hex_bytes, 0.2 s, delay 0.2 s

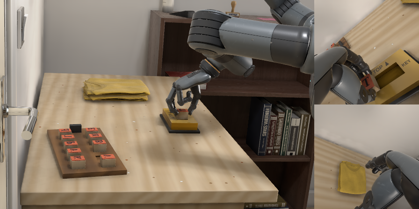R 109 102 1751, 0 100 0, -97 0 25, 96, tips 17 -13 122, 29 106 123, 6 107 125, -18 107 121. L 109 444 1525, -3 100 1, 99 3 15, 27, tips 17 -26 123, 26 -70 125, 6 -70 124, -14 -43 56. Camera 500, 2 27 96, 100 -7 0

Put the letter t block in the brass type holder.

7FF7FF8008008008000008008008008008008008008008008008008007E37FE81F7F57FF800DF6800800800800800800800800800800800800
